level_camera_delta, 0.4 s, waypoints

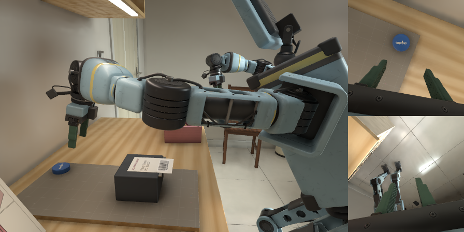R 265 238 1206, 20 97 -14, 55 1 84, 41. L -303 263 625, -22 97 0, -4 -1 100, 78. Base. Camera 1228, 0 29 96, 100 -1 0

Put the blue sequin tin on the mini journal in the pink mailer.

R500500500 L448538484500500501500 B500500500
